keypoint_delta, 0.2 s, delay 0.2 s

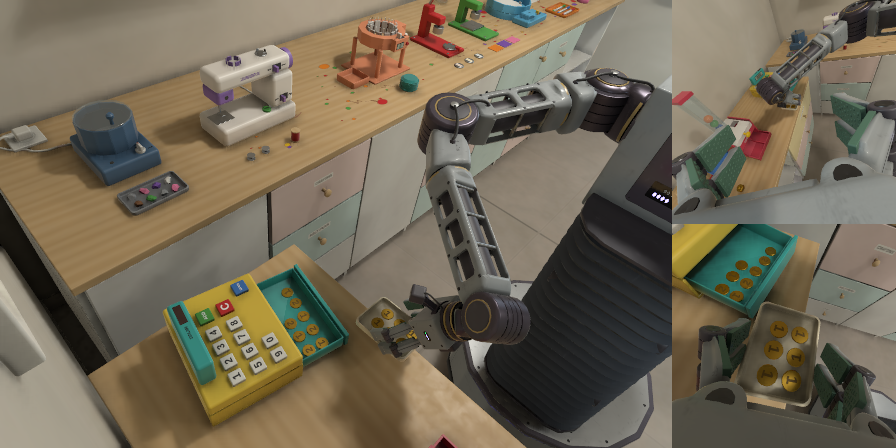R 181 739 458, -45 79 41, 71 4 71, 89. L 543 436 325, -84 47 29, 33 1 94, 112. Camera 818, 6 72 70, 100 -8 0

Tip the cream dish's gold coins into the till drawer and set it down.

R482468524492488488493530449 L500500500500500500500500500
